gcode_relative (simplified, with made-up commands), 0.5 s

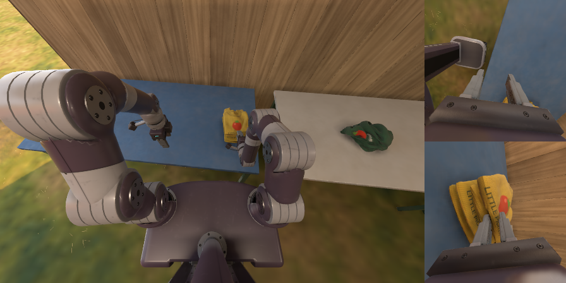R 486 -167 96, 93 4 -37, 38 -2 93, 21. L 338 210 280, 0 0 -100, 100 3 0, 50. Base. Head 0 60. Camera 9 0 837, 50 0 -87, 0 -100 0

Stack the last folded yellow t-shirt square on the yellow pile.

T1 G91 G1 X-27.2 Y-0.3 Z1.4
